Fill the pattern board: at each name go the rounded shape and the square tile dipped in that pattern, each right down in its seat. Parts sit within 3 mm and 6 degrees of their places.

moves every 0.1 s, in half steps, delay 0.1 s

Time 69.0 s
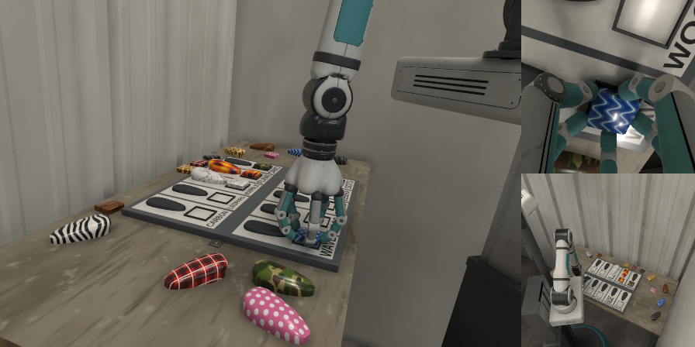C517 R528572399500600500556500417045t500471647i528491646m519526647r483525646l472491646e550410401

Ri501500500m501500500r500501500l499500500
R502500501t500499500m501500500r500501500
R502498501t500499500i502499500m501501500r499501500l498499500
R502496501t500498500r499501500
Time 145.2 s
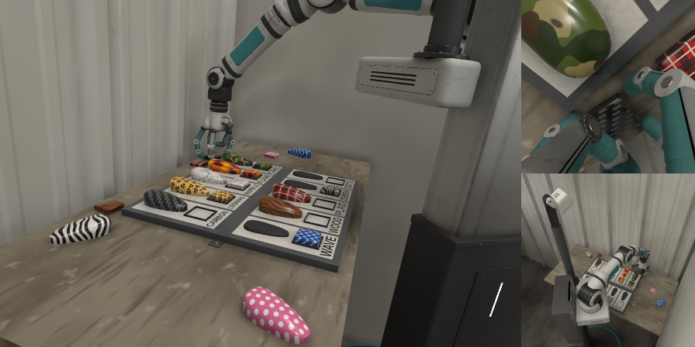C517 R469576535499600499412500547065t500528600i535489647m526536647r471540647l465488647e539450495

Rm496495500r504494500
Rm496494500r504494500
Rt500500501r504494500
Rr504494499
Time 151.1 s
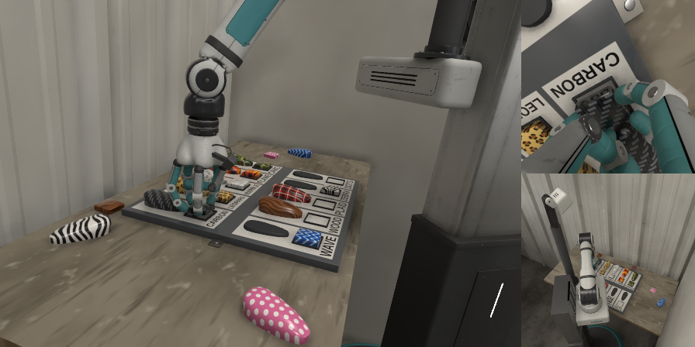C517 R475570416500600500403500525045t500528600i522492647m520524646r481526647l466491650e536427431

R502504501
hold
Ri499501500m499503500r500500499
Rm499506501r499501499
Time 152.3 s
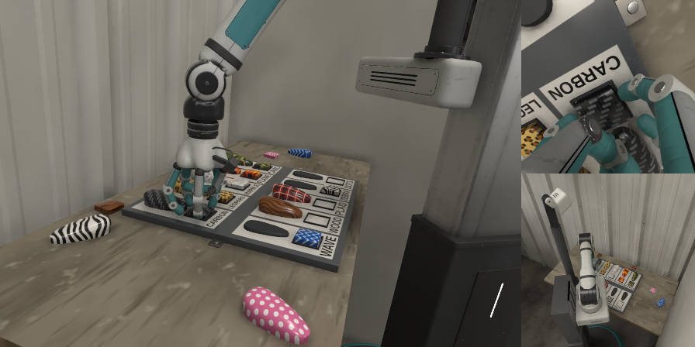C517 R475571416500600500403500523055t500528600i528491646m524533646r477530646l459488650e536428431

R502500501i501500501r505498501
Rt500500501r504499501
Rr503501500
Rt500500499r500504500
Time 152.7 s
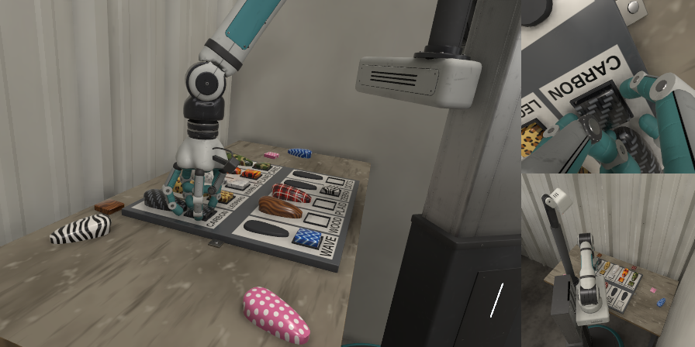C517 R475572416500600500403500523053t500528601i530490647m525533646r481528648l460488650e536428431

Rr499504499
hold
R502496501r498504499
R502486501r497505499
R502474501t500500501r497505500
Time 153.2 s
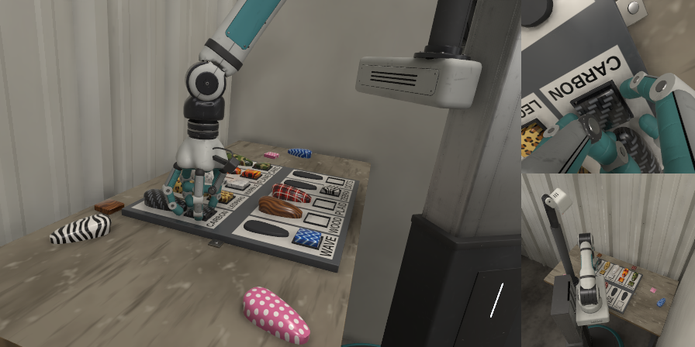C517 R475571416500600500403500523055t500528600i530490647m525533646r479530646l460488650e536428431

R502460501r498502501
R502454501r500499501l497499499
R502458501m500501501l496498499
R504468501
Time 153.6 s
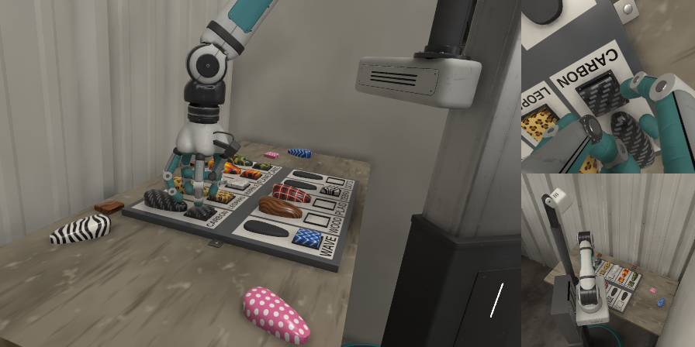C517 R475562416500600500403500523058t500528601i530490647m525534646r477532647l458488650e539421432

R502482501i501499500l497498499
Rl498499499
Rl499499499
Rl500500499
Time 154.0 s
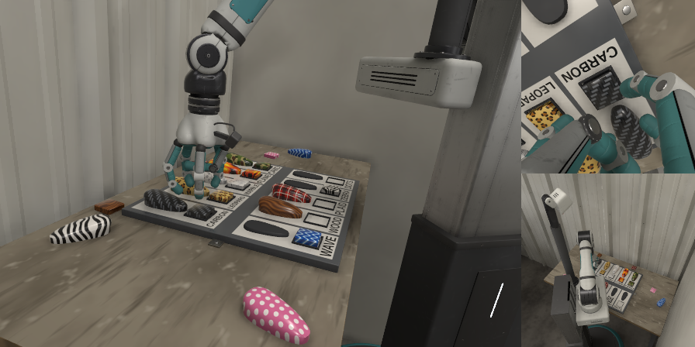C517 R475560416500600500403500523057t500528601i531490647m526534647r477532647l455486649e540420432

Rl501500499
Rl501500499 B495503500
Rl502500499 B485507500
Rl501500499 B475512500
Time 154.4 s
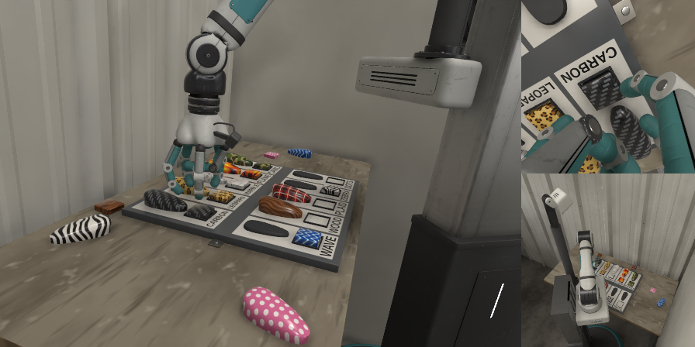C517 R474560414500600499403500523057t500529601i531490647m525534647r477532647l457486647e539420429

B468517500
B463520500
B461520500
B463518500
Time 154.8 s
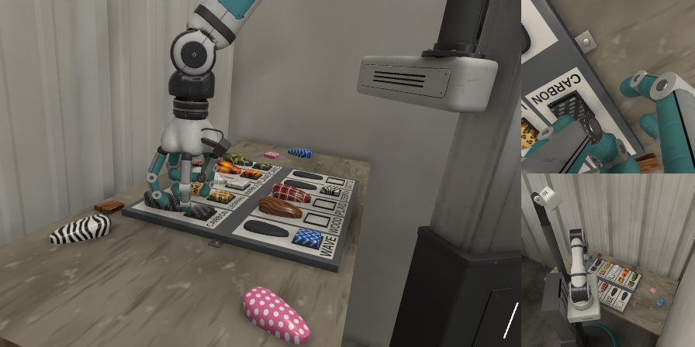C517 R470560396500600500403500523057t500528601i531490647m525534647r477532647l457486647e535420413

B468516500
B475513500
B484508500
hold
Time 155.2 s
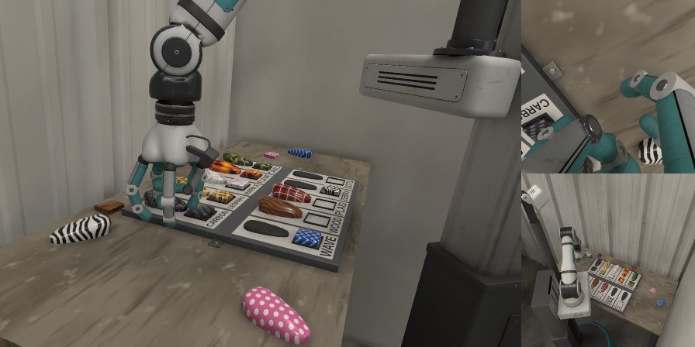C517 R468560384500600500403500523057t500529601i531490647m525534647r477532647l457486647e533420402

hold
hold
hold
hold
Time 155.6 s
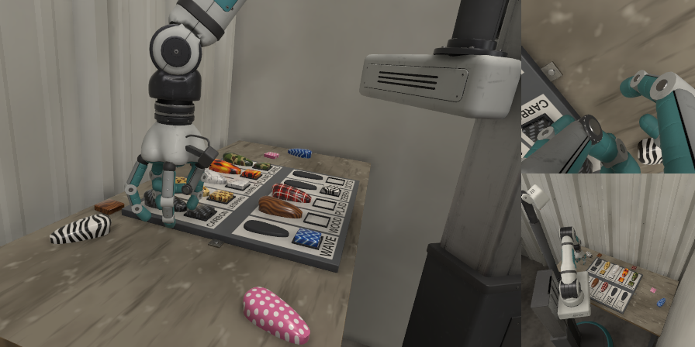C517 R468560385500600500403500523057t500528601i531490647m525534647r477532647l457486647e533420400

hold
hold
hold
hold
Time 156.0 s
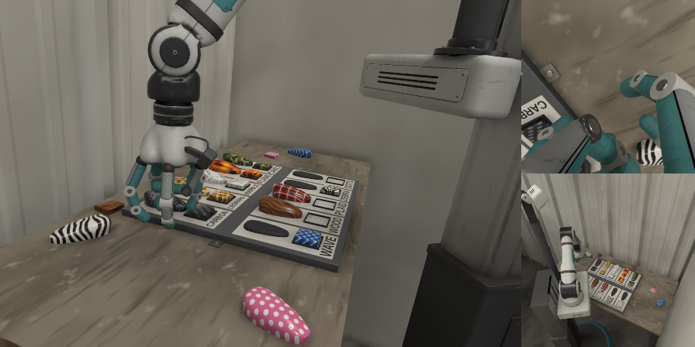C517 R468560384500600500403500523057t500529601i531490647m525534647r477532647l457486647e533420400

hold
R505494511t500487520i494502500m490487500r507490500l517506500
R509488526t500455542i497501500m492490500r505493500l514505500
R514486548500502500500t500444541i501500499m496494499r502497499l508503499
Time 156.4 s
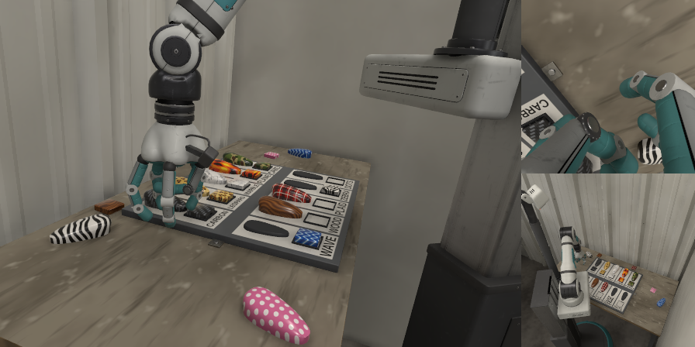C517 R468560385500600500403500523047t500523611i529490647m522530648r480528647l463488647e533419401

R519488568500504500500t500453525i507498499m502503499r497504499l498499499
R527492593500506500500t500472508i508497500m504506500r495506500l494498500
R534496612500506500500t500485502i506498500m503505500
R536498623500506500500t500491501
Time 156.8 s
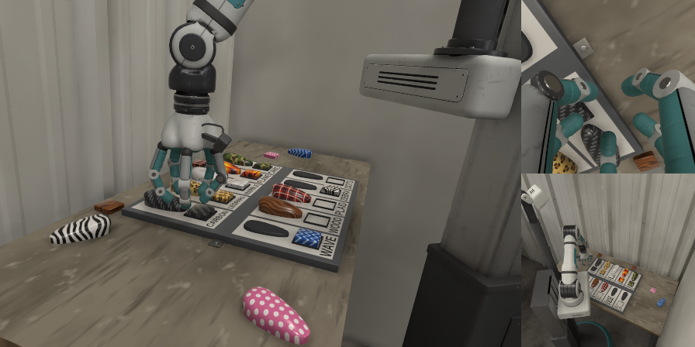C517 R473558402500600500403500526054t500468645i534489647m521530647r479530646l465489647e535415408

R537498628500506500500t500495501
R537498628500506500500
R537498628502506501500
R537498628503506499500
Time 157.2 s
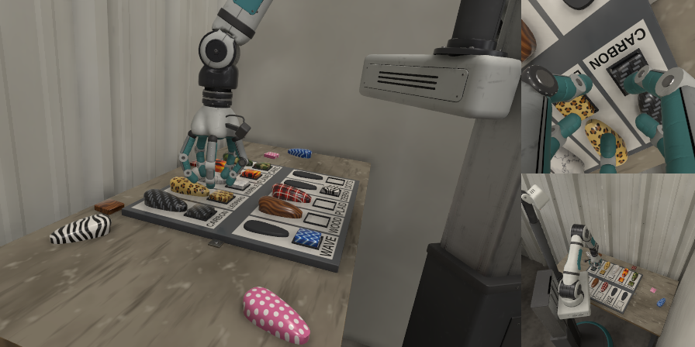C517 R481558433500600499405500531061t500462647i536488646m522531647r477531647l464488647e538410427

R537498628501506498500
R537498628501506498500
R538498626502506501500
R537498625502506501500
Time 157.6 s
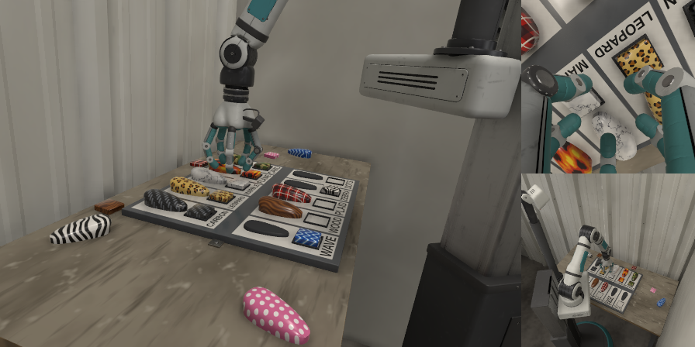C517 R488558457500600499406501534061t500462647i536488646m522531647r477531647l464488647e540409439

R537498625503506499500
R538498626501506498500
R538498626500506500500
R538498626502506501500
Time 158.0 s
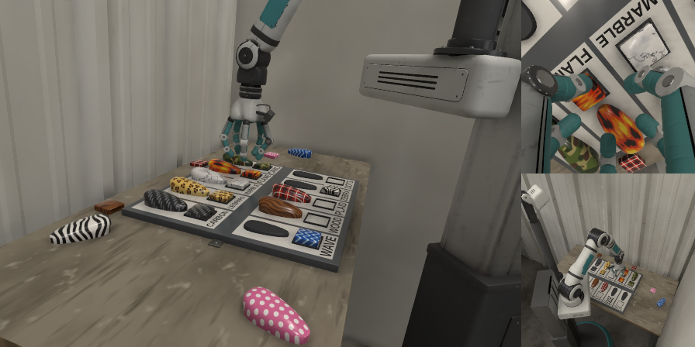C517 R497558488500600499408501539061t500462647i536488646m522531647r477531647l464488647e547412458

R537498625503506499500
R537498625503506499500
R537498625503506499500
R538498626500506500500
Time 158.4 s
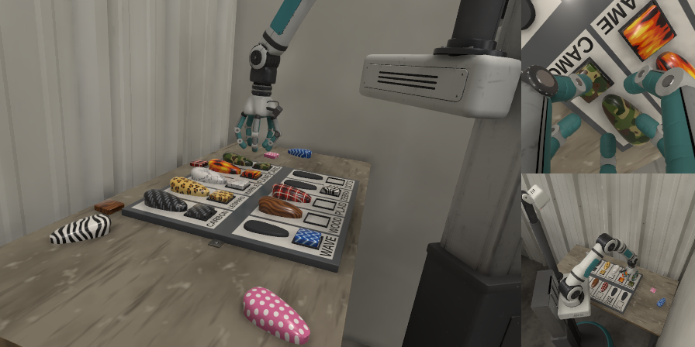C517 R504558513500600500409500543061t500462647i536488646m522531647r477531647l464488647e552415468

R537498625500506500500
R537498625502506501500
R538498624503506499500
R535504613503506499500
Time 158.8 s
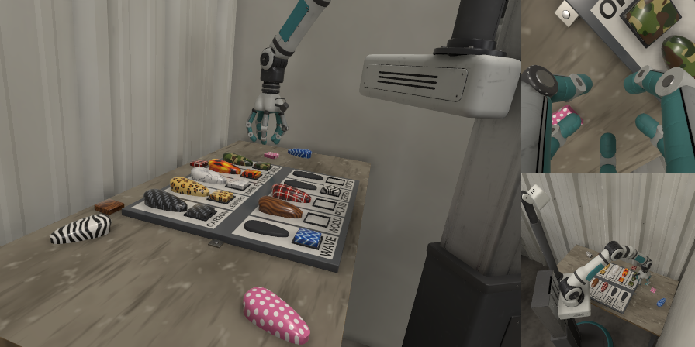C517 R512558544500600499412501547061t500462647i536488646m522531647r477531647l464488647e559427483

R529514597502506501500
R523530573
R516540552
R510538528503502499500
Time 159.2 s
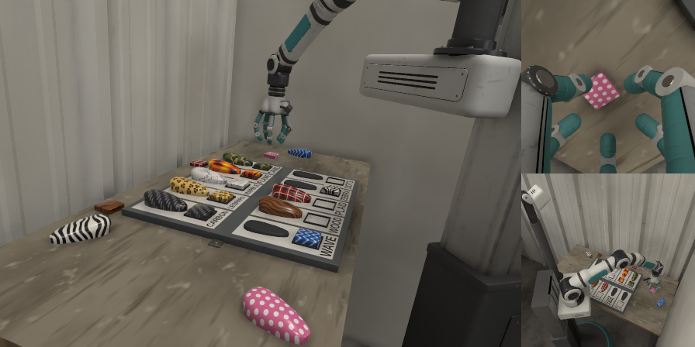C517 R517564561500600499413500549061t500462647i536488646m522531647r477531647l464488647e562442491

R505530511
hold
R503502499
R503498499500500500500
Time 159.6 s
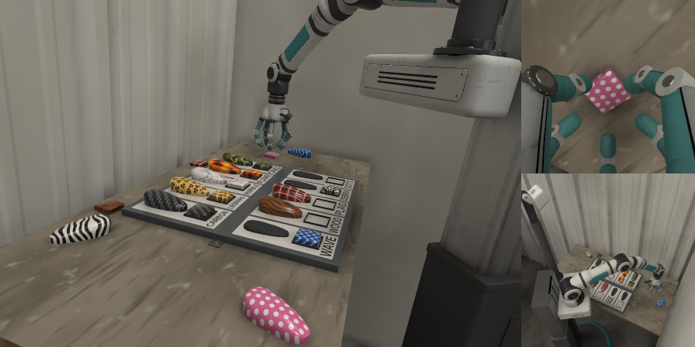C517 R518568563500600500413500550061t500462647i536488646m522531647r477531647l464488647e562446492

hold
hold
R502498497
hold
R502504497
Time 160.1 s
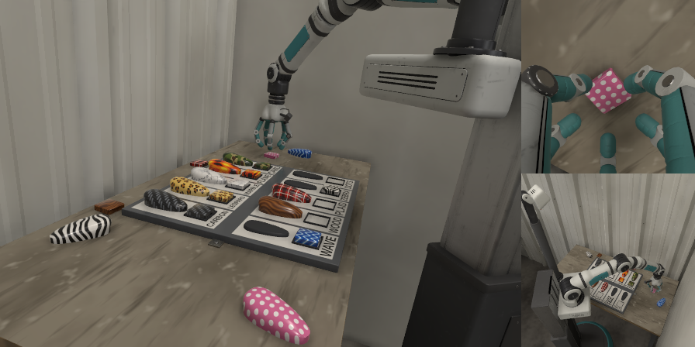C517 R518568563500600500413500550061t500462647i536488646m522531647r477531647l464488647e562446492

R502518497
R502528497
R502528497
R502522497
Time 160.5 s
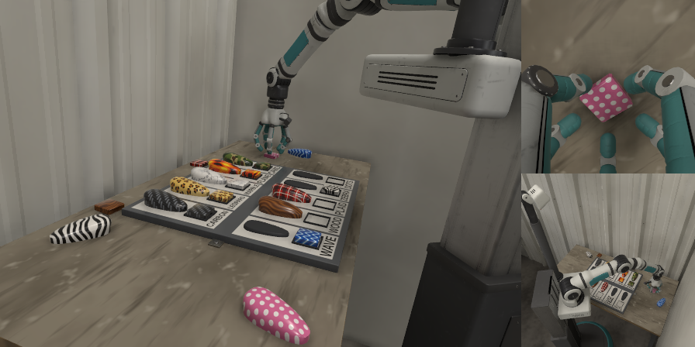C517 R518573562500600500413501550061t500462647i536488646m522531647r477531647l464488647e562449493

R501516498
R501508498
hold
R503498499
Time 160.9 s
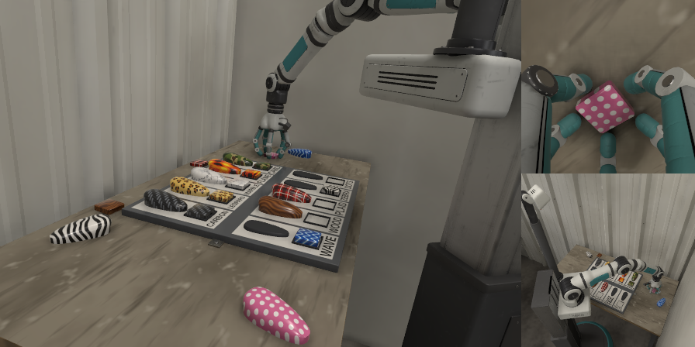C517 R518577562500600500413501550061t500462647i536488646m522531647r477531647l464488647e561452493

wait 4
R502496497
R503496495
hold
hold
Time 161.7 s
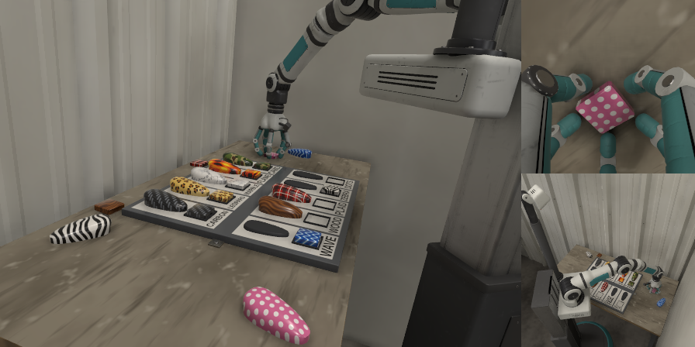C517 R518576562500600500413500550061t500462647i536488646m522531647r477531647l464488647e561452493

hold
Rt500503500i497501500m498497500r502497500l504501500
Rt500507500i494502500m496494500r504494500l507502500
Rt500510500i491503500m494491500r506492500l510503500
Rt500507500i491503500m497496500r503496500l505502500
Rt500502500i495502500m497495500r503496500l506502500
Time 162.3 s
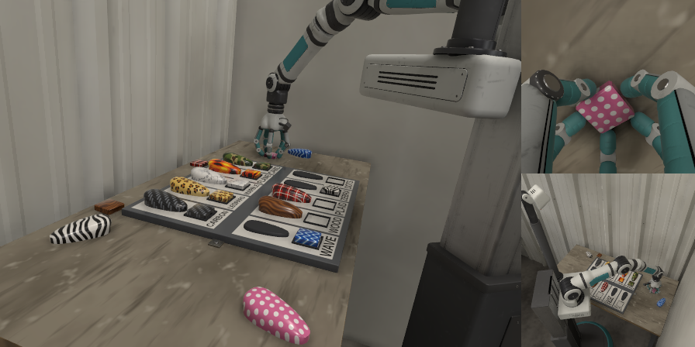C517 R518576562500600500413500550047t500469647i529490647m519526647r481526647l470490647e561452493

Rt500502499i499500500m498498499r501498499l503501499
Rt500505498i496501498m496493497r504494497l508502497
Rt500506498m496494497r504494497l507502497
R501492498
R502480497r502495498
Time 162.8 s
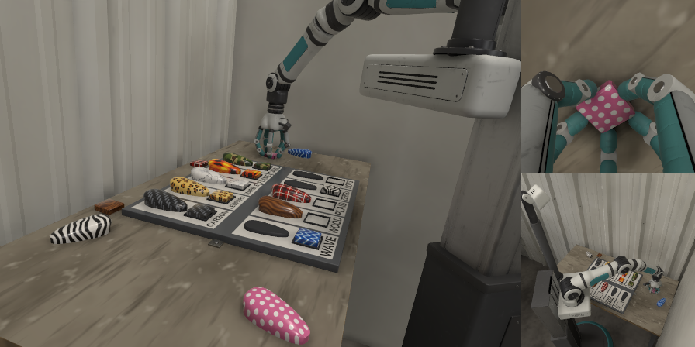C517 R518576562500600500413500550046t500469647i528491647m518525647r483525647l472491647e561452493

R506464492
R515454481
R526454465500498500500
R537464445500496500500
